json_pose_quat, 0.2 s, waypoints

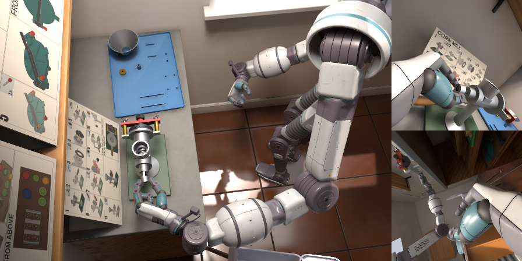R 286 129 762, -60 42 68, 13 89 -43, 20, tips 21 30 153, 22 87 155, 8 54 93. L 390 764 1026, 68 -67 -28, -73 -66 -18, 7, tips 26 -39 153, 23 -77 155, 9 -55 79. Base. Camera 56 1025 2225, 21 -39 -90, -87 -49 0
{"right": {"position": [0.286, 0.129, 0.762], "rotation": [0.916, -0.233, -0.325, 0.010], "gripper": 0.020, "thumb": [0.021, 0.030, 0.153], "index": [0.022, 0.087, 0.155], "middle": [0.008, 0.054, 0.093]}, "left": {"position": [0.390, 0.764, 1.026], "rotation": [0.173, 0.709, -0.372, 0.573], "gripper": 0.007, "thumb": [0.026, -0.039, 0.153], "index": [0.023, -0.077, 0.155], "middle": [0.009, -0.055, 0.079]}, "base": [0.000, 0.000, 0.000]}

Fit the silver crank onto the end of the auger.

{"right": {"index": [0.022, 0.087, 0.154]}, "left": {"position": [0.391, 0.762, 1.028], "rotation": [0.162, 0.705, -0.380, 0.576], "gripper": 0.000, "thumb": [0.025, -0.063, 0.145], "index": [0.027, -0.052, 0.145]}}
